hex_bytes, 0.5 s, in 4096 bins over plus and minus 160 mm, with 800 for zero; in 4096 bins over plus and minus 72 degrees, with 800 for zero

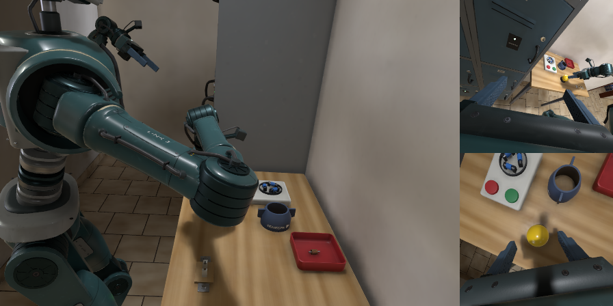R 8 427 752, 26 95 19, 60 -1 -80, 80. L -274 196 1193, 78 55 -28, -14 -29 -95, 110. Base. Camera 1386, 3 40 92, 100 -7 0

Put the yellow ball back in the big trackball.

77A8048637F87F67F745A800800800800800800000800800800
